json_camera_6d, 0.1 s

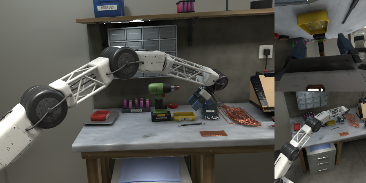R 310 74 1487, -66 74 17, 1 23 -97, 94. Camera 504, -5 -97 -22
{"arm": {"position": [0.310, 0.074, 1.487], "rotation": [0.755, 0.635, 0.163, 0.015, 0.231, -0.973], "gripper": 0.094}}

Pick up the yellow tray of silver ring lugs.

{"arm": {"position": [0.319, 0.072, 1.497], "rotation": [0.743, 0.654, 0.142, -0.012, 0.225, -0.974], "gripper": 0.094}}
